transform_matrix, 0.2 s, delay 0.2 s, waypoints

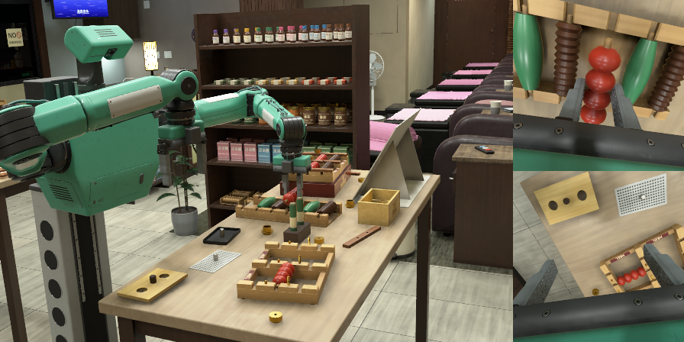R 488 -108 271, 0 0 -100, 0 100 0, 110. L 447 422 80, 0 0 -100, 99 16 0, 33. Base. Camera 1425 -1106 608, -57 78 -24, 81 58 -5
right matrix: -1.000 0.001 -0.002 0.488 0.001 1.000 -0.002 -0.108 0.002 -0.002 -1.000 0.271; gripper: 0.110
left matrix: -0.165 0.986 -0.001 0.447 0.986 0.165 -0.003 0.422 -0.003 -0.001 -1.000 0.080; gripper: 0.033
base: 0.000 0.000 0.000

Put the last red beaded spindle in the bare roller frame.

right matrix: -1.000 0.001 -0.001 0.489 0.001 1.000 -0.001 -0.109 0.001 -0.001 -1.000 0.271
left matrix: -0.163 0.987 0.004 0.453 0.987 0.163 0.005 0.328 0.004 0.004 -1.000 0.100; gripper: 0.001
